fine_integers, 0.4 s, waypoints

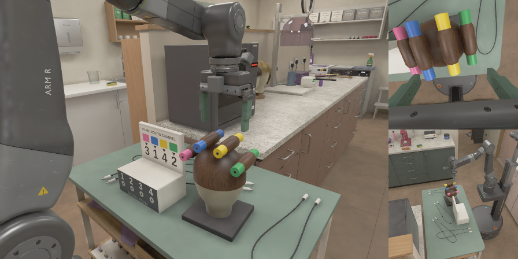R 509 -29 1143, 0 0 -100, 0 -100 0, 110. Base. Camera 37 -359 1327, 70 63 -34, 67 -75 -3
50869,-2884,114281,31416,-24,-18,11000,0,0,0

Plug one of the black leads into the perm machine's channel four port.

60029,-2763,111782,31215,-3804,-227,7000,-4,22,0
